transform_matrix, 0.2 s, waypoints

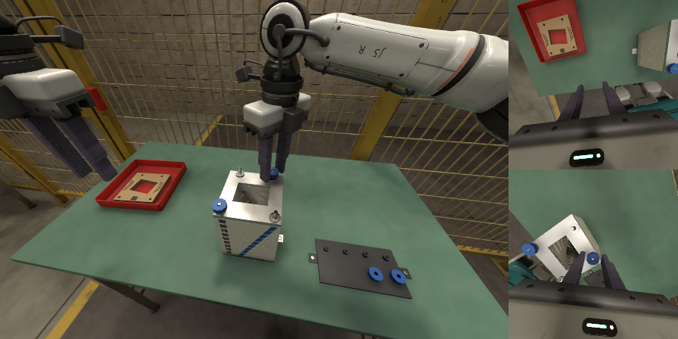R 457 -36 206, 0 0 -100, 66 -75 -1, 40. L 388 307 262, 0 0 -100, -14 -99 0, 46. Base. Head 1 41. Camera 154 2 473, 76 1 -65, 2 -100 0
right matrix: 0.747 0.665 -0.004 0.457 0.665 -0.747 0.003 -0.036 -0.001 -0.005 -1.000 0.206; gripper: 0.040
left matrix: 0.990 -0.144 -0.003 0.388 -0.144 -0.990 -0.001 0.307 -0.003 0.001 -1.000 0.262; gripper: 0.046
base: 0.000 0.000 0.000
head: 0.019 0.713

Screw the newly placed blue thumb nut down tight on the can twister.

right matrix: 0.723 0.691 -0.001 0.457 0.691 -0.723 0.000 -0.036 -0.001 -0.001 -1.000 0.206; gripper: 0.015
